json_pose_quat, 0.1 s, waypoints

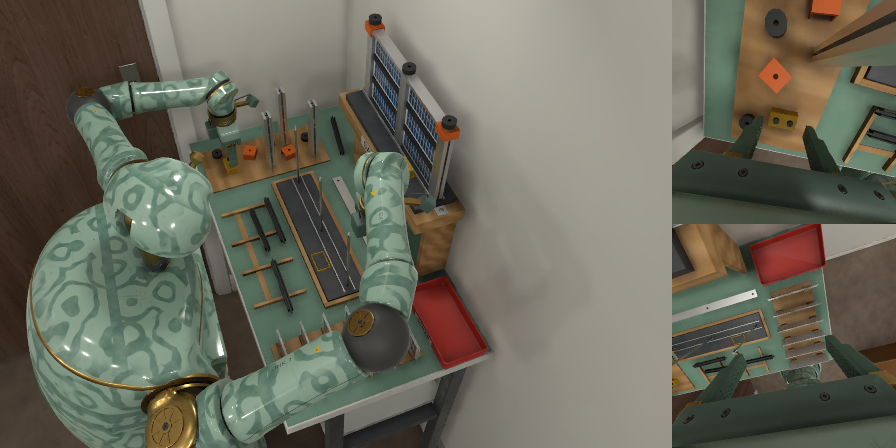R 475 13 279, 0 0 -100, 0 -100 0, 110. L 296 567 58, 0 0 -100, 8 -100 0, 55. Base. Camera 176 -625 1259, 20 58 -79, 95 -32 1
{"right": {"position": [0.475, 0.013, 0.279], "rotation": [0.000, 1.000, 0.000, -0.001], "gripper": 0.110}, "left": {"position": [0.296, 0.567, 0.058], "rotation": [0.000, -0.999, -0.039, -0.002], "gripper": 0.055}, "base": [0.000, 0.000, 0.000]}

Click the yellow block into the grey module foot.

{"right": {"position": [0.474, 0.013, 0.279]}, "left": {"position": [0.293, 0.567, 0.041], "rotation": [-0.003, -0.999, -0.039, 0.001]}, "base": [0.000, 0.000, -0.001]}
